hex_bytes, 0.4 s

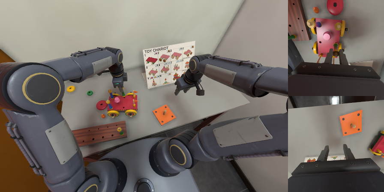R 211 497 371, -5 99 13, -95 -1 -31, 47. L -134 511 407, 1 100 -1, -5 1 100, 20. Base. Camera 670, 0 82 57, 100 0 0

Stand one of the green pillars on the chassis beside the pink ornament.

8048027FD80080080091A80180B8297F3800800FFF800800800
